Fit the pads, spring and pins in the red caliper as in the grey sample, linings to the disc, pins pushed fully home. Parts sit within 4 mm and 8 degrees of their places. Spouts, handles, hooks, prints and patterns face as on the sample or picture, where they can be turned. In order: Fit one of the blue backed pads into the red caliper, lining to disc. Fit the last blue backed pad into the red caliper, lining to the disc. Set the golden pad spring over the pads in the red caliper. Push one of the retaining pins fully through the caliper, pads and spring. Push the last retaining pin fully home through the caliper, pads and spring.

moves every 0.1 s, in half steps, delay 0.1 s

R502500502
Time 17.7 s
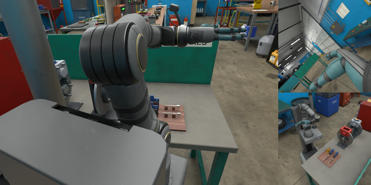C530 R563525384593495536536501407081t513490603i518589604m503590605e489520318

B497503501
B490512503
B479524505
B469535507
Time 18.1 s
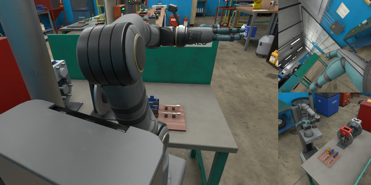C530 R560525384593495536537501407081t513490603i518589604m503590605e487520317

B461543509
B458547510
B458547510
B462543509
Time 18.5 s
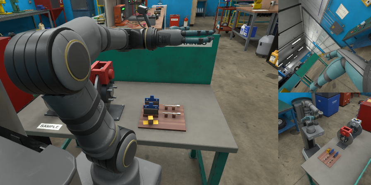C530 R536525379592495539539501408081t513490603i518589604m503590605e467520311

B468536508
B478525506
B489513503
hold
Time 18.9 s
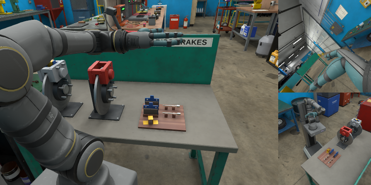C530 R517525375591495541541501409081t513490603i518589604m503590605e448520305

hold
hold
hold
hold
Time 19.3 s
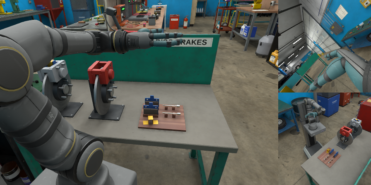C530 R518525375591495541541501409081t513490603i518589604m503590605e447520305

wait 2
R505502507498498500500
R511506523492492503500
R518514550481480506500
R529524585465464512500
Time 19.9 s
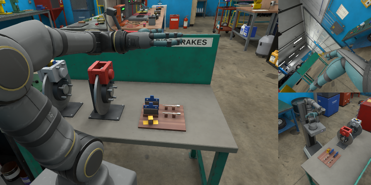C530 R518525377591496542542500409081t513490603i518589604m503590605e447520305

R534538623449450514500
R532556655435434514500e537486540
R521576681421420512500e545486551
R503596699408408506500e546486559
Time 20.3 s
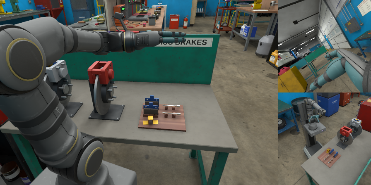C530 R523532396577516562564482426081t513490603i518589604m503590605e451519310

R479616702399398499500e543490567
R456634695394388489500e540494574
R434652676393382483500e534498578
R414662648394376475500
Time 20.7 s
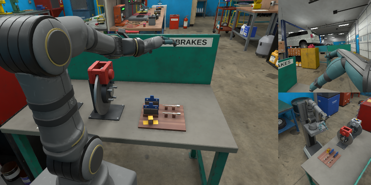C530 R519551427539554575589457484081t513490603i518589604m503590605e458517320

R403668613399376470500
R399666577407378469500
R403656545418384470500
R411638517430394475500e504514566
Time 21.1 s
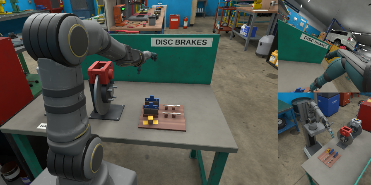C530 R503577444508586551566457561081t513490603i518589604m503590605e462517332

R427614499443408477500
R442590489456426483500
R460562487468446488500
R476540489481468494500
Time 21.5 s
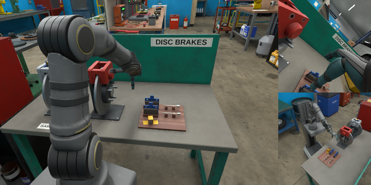C530 R492595443501597525524476594081t513490603i518589604m503590605e462519342

R491520493490484497500
hold
hold
hold
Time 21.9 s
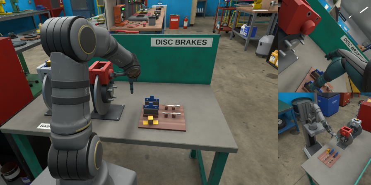C530 R490599442501598518513482597081t513490603i518589604m503590605e463520344

hold
hold
hold
R502498500
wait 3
R517502504498500496500t500502501i500498501m500498500
R535508508495500491500t500507501i500493501m500492500
R560520515488502483500t500511501i500489501m500488500
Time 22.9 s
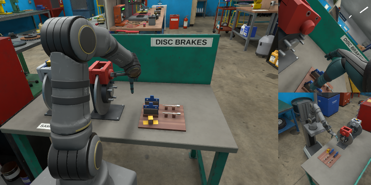C530 R491599442501598518513482597081t513491604i518588605m503589605e463520344

R579532520483504476500t500512500i500488500m500488500
R585548521480504468500t500512500i500489500m500488500e487534576
R581564522477504465500t500512500i500489500m500488500e480542583
R565574518477504465500t500513500i500488500m500488500e472546582
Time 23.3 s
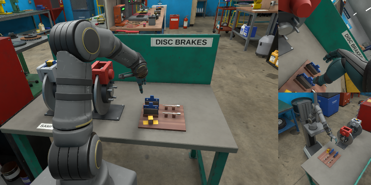C530 R502604445514599509513489599057t513504604i518574605m503574605e463523352

R544574515478504467500t500513500i500489500m500488500e467548573
R525564509483504474500t500511500i500488500m500488500
R513548504487502479500t500510500i500495500m500492500
R506530501t500502500i500494500m500495500
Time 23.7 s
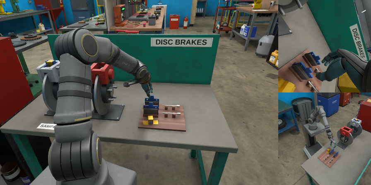C530 R510616447531595497514499599027t513519605i518559606m504559605e457531365

Rt500503500i500496500m500497500
Rt500502499i500496499
Rt501514496i500490497m500494498
Rt500502500i500498500m500499500
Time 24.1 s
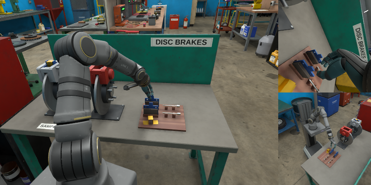C530 R510618447534594496514500599020t513522604i518555605m504556605e456533366

Rt501510498i500493499m500496499
Rt499495502i500504502m500502501
hold
Ri500505501
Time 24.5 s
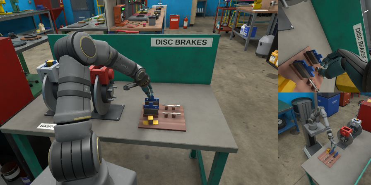C530 R510618447534594496514500599011t513528603i518551605m504553605e456533366

hold
Rt500499500
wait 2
R500516500500502500500
R500532498
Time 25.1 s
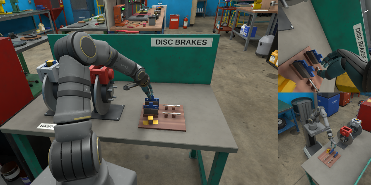C530 R510618447534594496514500599018t512524604i518555605m504555605e456533366

R500546498
R502550498500502498500t500503500i500497500m500497500
R502546500t500505500i500494500m500495500
R502540500m500495500
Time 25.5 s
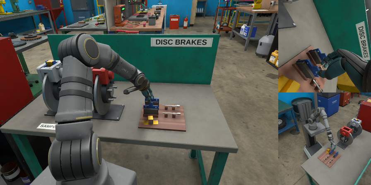C530 R510624446534594495515500599016t512525604i518554606m504554605e458534368

R502526500t500505500i500494500m500495500
Rt500504500i500494500m500495500
R500504500t500504500i500494500m500495500
Rt500505500i500494500m500494500
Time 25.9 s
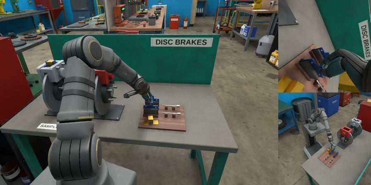C530 R510628447534594495515500599004t513530605i518547606m504548606e459536370

Rt500501500i500497499m500498500
Rt502514494i499490495m500496497
Rt504526487i498483491m500493495
Rt505535479i498478486m501490493
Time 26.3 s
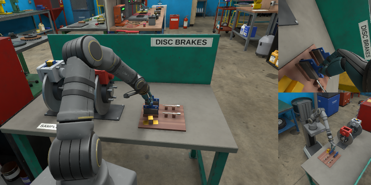C530 R510628447534594495515500599001t512531605i518544606m503545605e459536370

R502496500t505533481m501490494
R502480500i497477487m501489494
R502460500
R500434500500494502500
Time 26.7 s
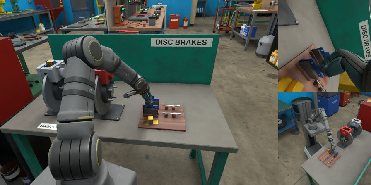C530 R510628447534594495515500599000t513533604i518544605m506545605e459536370

R496414501500484502500
R492394501500472502500
R484382502502460502500
R472376505502454502500
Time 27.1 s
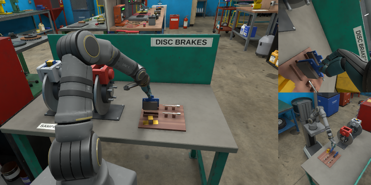C530 R509615447534594498507500600000t513533604i518544605m507545605e459531365

R461374509502448502500
R453374512502448502500e510472450
R449376514502448502500e505478461
R447376515502448502500
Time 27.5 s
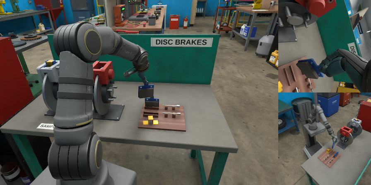C530 R504596449532594508480498598000t513533604i518544605m507545605e463525355

R447378515502448502500
R447376515502446502500
R449378514502446504500t506532481m497488494
R447378515502446504500
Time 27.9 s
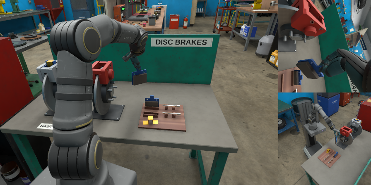C530 R495577451528594518454497589000t513533604i518544605m507545605e463523351

R445382515502448504500
R439392514502448502500
R431406515502448502500
R423424514502448502500m497487493
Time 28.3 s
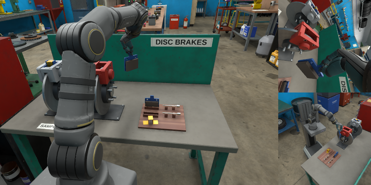C530 R486560454521594526431495572000t513533604i518544605m507545605e465524353

R413442515502448504500
R403462514502448504500
R395478515502448504500m500490494
R387494514502448502500
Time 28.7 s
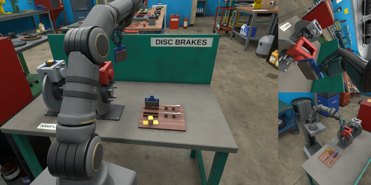C530 R472551457512594531414494551000t513533604i518544605m503544605e466527359

R381504513502448502500
R387514512502452502500
R397518511502456504500
R426524507502468502500
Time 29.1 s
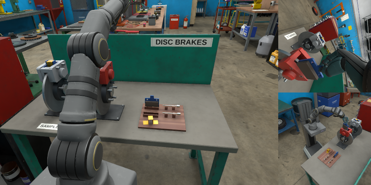C530 R454552459502594534404493526000t513533604i518544605m504545605e465532365

R452526504500480502500
R478520501
hold
hold
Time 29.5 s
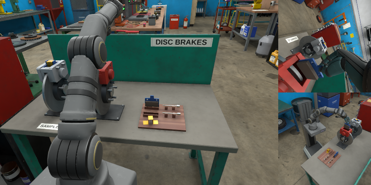C530 R446556460498594534401492514000t513533604i518544605m504545605e463535369

R502500498
hold
hold
hold
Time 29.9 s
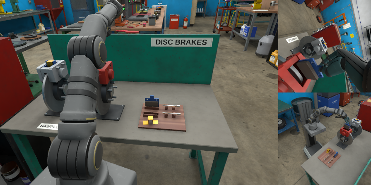C530 R445556460497594534401492514000t513533604i518544606m504545605e463534369

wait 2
R502494500504500501500
R502492500509500505500
R500490500511500507500
R502494498509500505500
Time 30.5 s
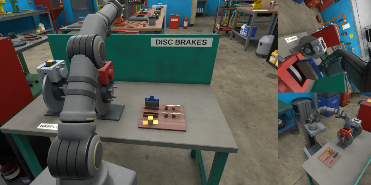C530 R445556460496593536401491514000t513533604i518544606m504545605e463534368

R500498500
R502504498
R500508500
R500512498
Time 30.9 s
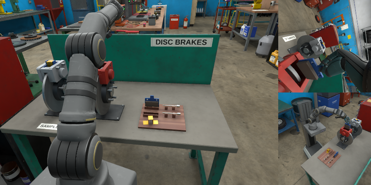C530 R445556460495592539402489514000t513533604i518544605m504545605e463532366

R500514498
R498512498
R498512500
R496510501e490500499
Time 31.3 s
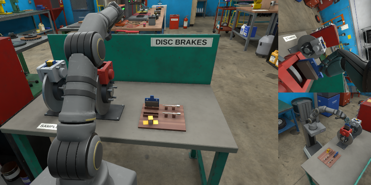C530 R445558460495592539402489514000t513533604i518544605m504545605e463531365

R494512501
R494512501
R496512501
R500512498
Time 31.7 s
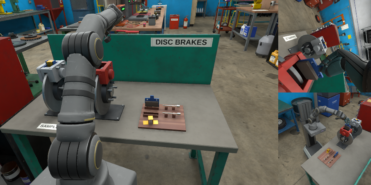C530 R444560461495592539402489514000t513533604i518544605m504545605e462531365

R502514498
R502514498
R502514498
R500514498500500498500
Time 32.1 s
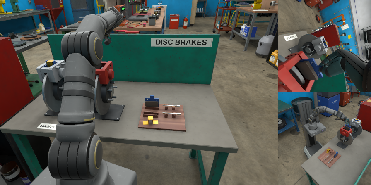C530 R444563460495592539402489514000t513533604i518544605m504545605e462531365

R500512500
R500512500499500496500
R500514500499500496500
R500514500499500496500
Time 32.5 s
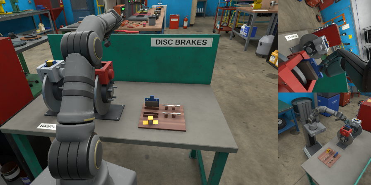C530 R443565461496592539401490514000t513533604i518544605m504545605e461531364

R500514498499500496500
R500512498
R500514498499500496500
R500514500
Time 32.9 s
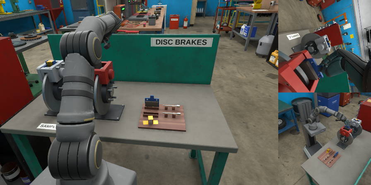C530 R443568460498592539401492514000t513533604i518544606m504545605e461531364

R500514500
R500512500500500498500
R500512498
R502512498
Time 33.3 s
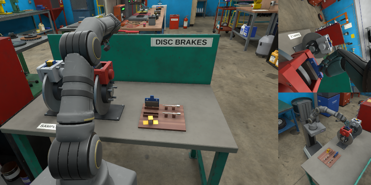C530 R443570461499592538401493514000t513533604i518544606m504545605e461531364

R502514500
R502514500
R502514500
R502514500
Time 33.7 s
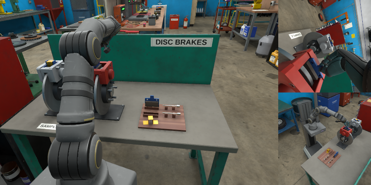C530 R443573461499592538401494514000t513533604i518544606m504545605e460531364

hold
hold
hold
hold
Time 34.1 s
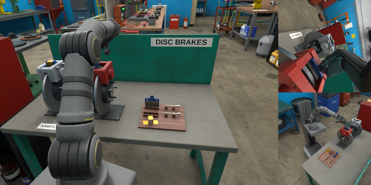C530 R443574461499592538401494514000t513533604i518544606m504545605e460531364

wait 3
R502500500t503519492i498487494m500494497
Rt500502500i500499500m500499500
Rt500499500i501501500m500501500
Rt500499500i501501500m500502500
R502500500t500499499i501502499m500502499
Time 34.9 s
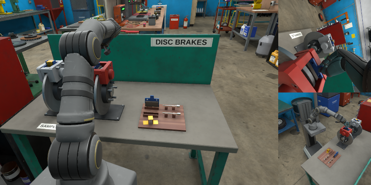C530 R443574460499592538401494514002t513531605i518546606m505546606e460531364

Rt500498500i500502500m500503500
Rt500494499i500508499m500506500
Rt500494500
Rt500496500i500505500m499504500
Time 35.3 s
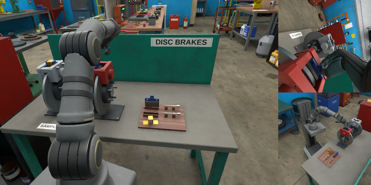C530 R443575461499592538401494514008t513529604i518548606m505549605e460531364

Rt500499500
hold
Rt500501500
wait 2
R502482500t500498501i499502500m500502500
R504462499
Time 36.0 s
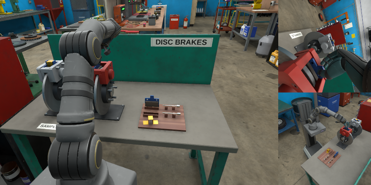C530 R443575461499592538401494514015t513526604i518553605m504553605e460531364

R512436500500502500500
R526424501498506502500t500499500
R549440502493518507500
R569466503490530513500
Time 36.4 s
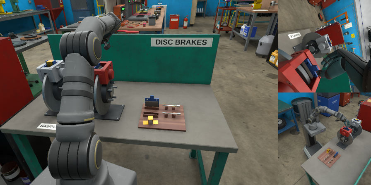C530 R444567461500592538401494514019t513524605i517555606m504555605e461531365

R585496505486540518500
R598510506484544518500
R601520505484544518500
R601524505484544518500
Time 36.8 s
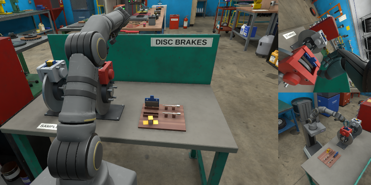C530 R455564461499595532406488532019t513523605i517555606m504555605e464531365

R599528506484546518500
R597532506484546518500
R596538506484546518500
R592544507484546520500
